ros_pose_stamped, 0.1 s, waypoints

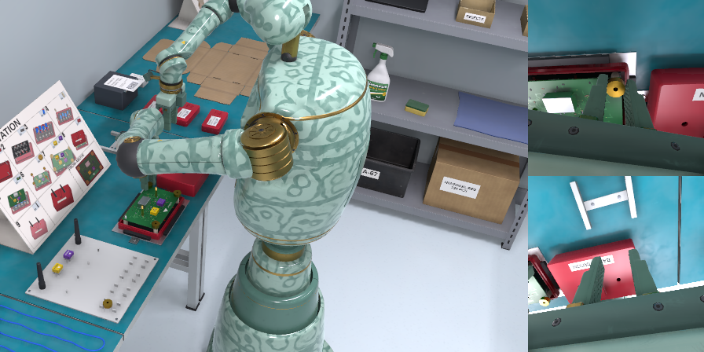R 414 -250 130, 0 -1 -100, -13 -99 1, 32. L 418 -48 46, 0 0 -100, -39 -92 0, 22. Base. Camera -62 1337 1226, 8 -79 -61, -98 -18 10
right_pose: {position: {x: 0.4135, y: -0.2500, z: 0.1299}, orientation: {x: 0.998, y: -0.065, z: 0.002, w: 0.004}}
right_gripper: {position: 0.0321}
left_pose: {position: {x: 0.4181, y: -0.0480, z: 0.0462}, orientation: {x: -0.980, y: 0.199, z: 0.001, w: 0.002}}
left_gripper: {position: 0.0216}
base: {forward: 0.0000, left: 0.0000, turn_left: 0.000}

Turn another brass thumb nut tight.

right_pose: {position: {x: 0.4135, y: -0.2501, z: 0.1308}, orientation: {x: 0.998, y: -0.067, z: 0.003, w: 0.005}}
left_pose: {position: {x: 0.4180, y: -0.0471, z: 0.0469}, orientation: {x: -0.857, y: 0.516, z: 0.001, w: 0.002}}
left_gripper: {position: 0.0113}
base: {forward: 0.0001, left: -0.0001, turn_left: 0.000}
